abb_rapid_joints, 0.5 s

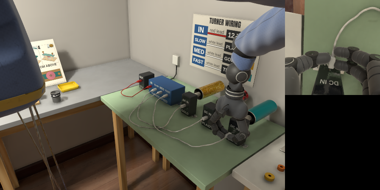R joints 83 48 -111 98 -64 -9 46, 721 -340 51, 0 0 -100, -5 100 0, 5, tips 0 -15 158, 15 11 159, -15 14 159. Torso joints 859. Base. Camera 54 -701 586, 54 71 -45, 79 -61 -2
MoveAbsJ [82.8,48.0,-111.2,98.0,-64.1,-8.6,46.0], vmax, fine, tool0;
g_MoveTo 4.8;
Set_thumb [0.0,-14.9,157.9];
Set_index [15.2,11.3,158.8];
Set_middle [-15.2,13.6,159.3];
Set_torso [858.6];
Set_base [0.0,0.0,0.0];

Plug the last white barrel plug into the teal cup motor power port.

MoveAbsJ [82.7,47.2,-110.9,96.3,-64.2,-8.0,45.2], vmax, fine, tool0;
g_MoveTo 0.0;
Set_thumb [0.0,0.8,148.0];
Set_index [15.2,-0.4,152.4];
Set_middle [-15.2,-0.3,152.5];
